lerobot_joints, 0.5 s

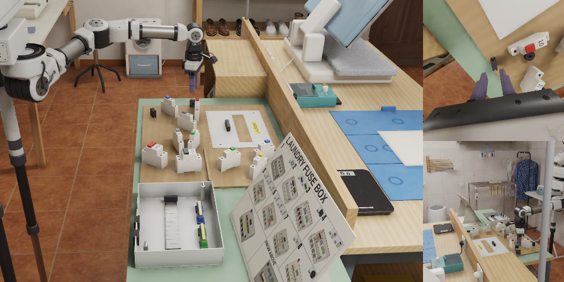R joints -65 100 99 62 77 87 23, 779 365 95, 0 0 -100, -33 -95 0, 27. Torso joints 651. Base. Camera 641 -1419 881, 11 86 -50, 99 -10 4
{"j1.pos": -64.9, "j2.pos": 100.3, "j3.pos": 99.2, "j4.pos": 62.4, "j5.pos": 76.5, "j6.pos": 86.6, "j7.pos": 22.8, "grip.pos": 25, "t1.pos": 651.1, "forward.pos": 0.0, "left.pos": 0.0, "turn_left.pos": 0.0}

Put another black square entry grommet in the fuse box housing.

{"j1.pos": -65.0, "j2.pos": 99.3, "j3.pos": 100.0, "j4.pos": 62.9, "j5.pos": 77.4, "j6.pos": 85.1, "j7.pos": 22.5, "grip.pos": 25, "t1.pos": 651.1, "forward.pos": 0.0, "left.pos": 0.0, "turn_left.pos": 0.0}
